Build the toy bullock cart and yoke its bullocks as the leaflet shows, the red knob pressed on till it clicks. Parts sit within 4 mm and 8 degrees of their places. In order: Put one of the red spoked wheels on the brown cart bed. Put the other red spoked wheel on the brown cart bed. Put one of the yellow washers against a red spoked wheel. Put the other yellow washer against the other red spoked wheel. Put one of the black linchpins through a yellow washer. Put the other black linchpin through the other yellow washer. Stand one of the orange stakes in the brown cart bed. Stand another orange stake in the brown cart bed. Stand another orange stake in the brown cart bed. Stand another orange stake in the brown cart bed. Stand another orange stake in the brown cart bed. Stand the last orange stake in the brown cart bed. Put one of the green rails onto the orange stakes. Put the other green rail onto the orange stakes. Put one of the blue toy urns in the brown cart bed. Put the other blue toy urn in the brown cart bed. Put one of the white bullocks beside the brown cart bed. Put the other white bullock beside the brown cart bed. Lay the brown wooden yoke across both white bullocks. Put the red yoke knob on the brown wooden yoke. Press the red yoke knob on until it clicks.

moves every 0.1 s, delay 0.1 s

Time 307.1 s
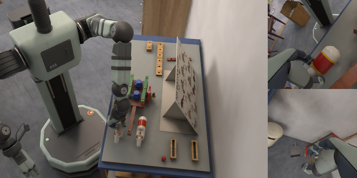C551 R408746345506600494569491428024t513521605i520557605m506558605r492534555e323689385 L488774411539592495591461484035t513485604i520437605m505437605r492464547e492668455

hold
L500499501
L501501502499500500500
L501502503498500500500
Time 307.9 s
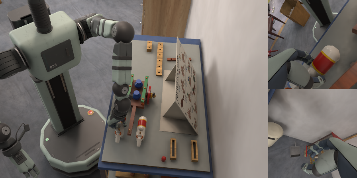C551 R408746345506600494569491428024t513521605i520557605m506558605r492534555e323689385 L488776412539592493591460485035t514485604i520437605m505437605r492464547e493668455

Lt500489498m500506498
hold
Lt500492499i499505500m500505499
L499499501t500497500i500502500m500501500
Lt500501500i500499500m500499500
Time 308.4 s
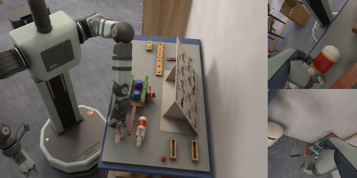C551 R408746345506600494569491428024t513521605i520557605m506558605r492534555e323689385 L488776412539592493591460485036t514486604i520437605m506437605r492464547e493668455

hold
Lt500501500i500499500m500499500
Li500499500m500499500
Lt500503500i500497500m500497500
Lm500497500
Lm500497500r500501501
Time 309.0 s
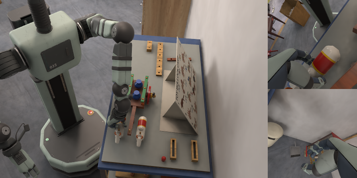C551 R408746345506600494569491428024t513521605i520557605m506558605r492534555e323689385 L488776412539592493591460485043t514489604i520434605m506434606r492464547e493668455

Lt499501500i500499500r500501504
Li500499500
Lr500501505
Lt499500500r500501505
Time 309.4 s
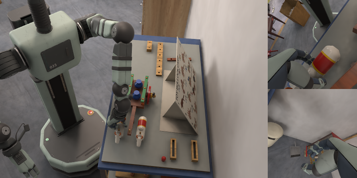C551 R408746345506600494569491428024t513521605i520557605m506558605r492534555e323689385 L488776412539592493591460485045t513490604i520432605m506432606r492465551e493668455

hold
hold
L496490502r500500501
L492481503
